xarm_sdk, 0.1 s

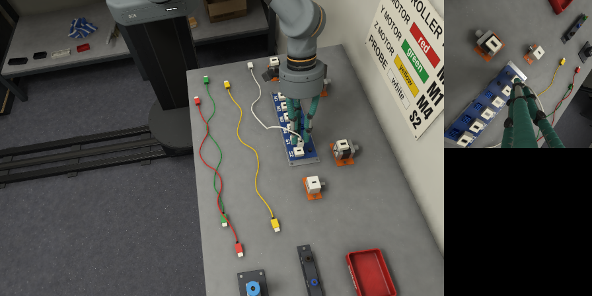R 660 406 71, 38 -1 -93, 93 0 38, 19. Camera 1068 222 774, -51 -3 -86, 13 99 -11
arm.set_servo_cartesian([659.7, 406.2, 71.5, 158.0, 0.6, 89.6])
arm.set_gripper_position(125)

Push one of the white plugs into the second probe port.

arm.set_servo_cartesian([660.4, 405.3, 66.6, 157.7, 1.0, 89.6])
arm.set_gripper_position(48)
